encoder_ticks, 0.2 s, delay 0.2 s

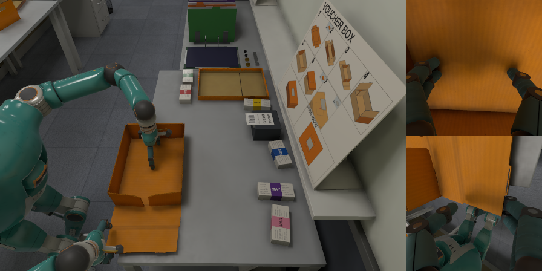R joints 84 98 -51 114 -53 64 -60, 461 -231 29, -1 58 -81, 2 -81 -58, 53, tips 0 -36 145, 12 35 146, -12 34 146. L joints 118 58 -72 93 -85 93 -26, 555 127 18, 0 1 -100, 3 -100 -1, 110, tips 0 64 145, 12 -63 147, -12 -63 147. Torso joints 304. Base. Camera 772 -595 871, -1 70 -72, 100 1 -1
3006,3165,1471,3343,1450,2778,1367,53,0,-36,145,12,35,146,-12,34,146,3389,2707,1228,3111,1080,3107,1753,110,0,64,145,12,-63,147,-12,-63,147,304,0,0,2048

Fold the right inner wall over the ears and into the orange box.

3124,3091,1519,3303,1435,2891,1501,54,0,-36,145,12,35,146,-12,35,146,3368,2713,1228,3111,1080,3085,1741,95,0,63,146,12,-58,148,-12,-59,148,303,0,0,2048
